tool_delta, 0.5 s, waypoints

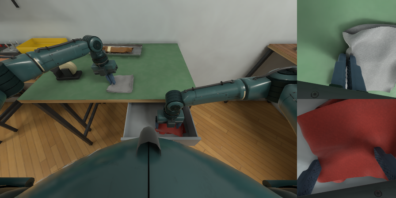R 96 508 245, 1 100 0, 100 -1 1, 94. L -203 398 460, 14 99 0, 99 -14 -6, 5. Base. Head 0 50. Camera 1232, 0 76 64, 100 0 0

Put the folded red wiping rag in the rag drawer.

R500504462500499500494 L500500504500499500502 B500500500 E501500
